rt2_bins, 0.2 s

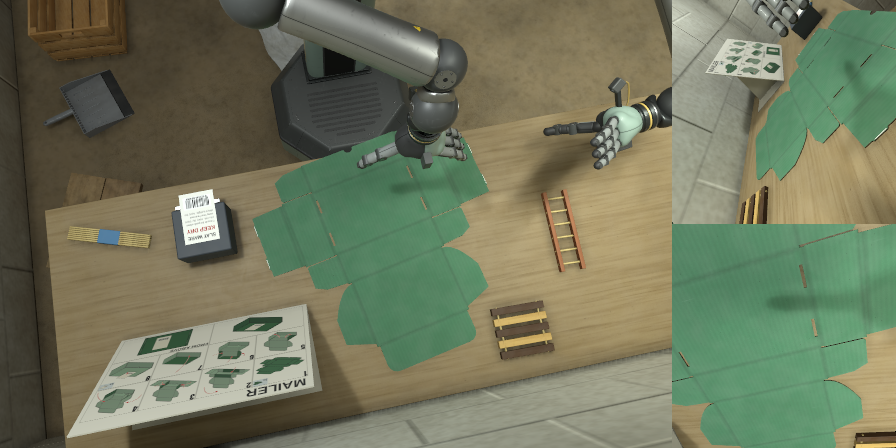R 549 24 1040, 0 0 -100, 0 100 0, 126, tips 0 -102 125, 23 101 129, 0 101 129, -23 101 129. L 582 336 1048, 12 -98 -13, -54 5 -84, 126, tips 0 102 125, 23 -102 129, 0 -102 129, -23 -102 129. Base. Camera 846 -193 2009, -19 4 -98, 19 98 0

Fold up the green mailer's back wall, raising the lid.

0 128 128 128 128 128 128 0 128 128 128 128 128 128 128 128 128 128 128 128 140 120 134 122 160 129 0 128 128 128 128 128 128 128 128 128 128 128 128 128 128 128
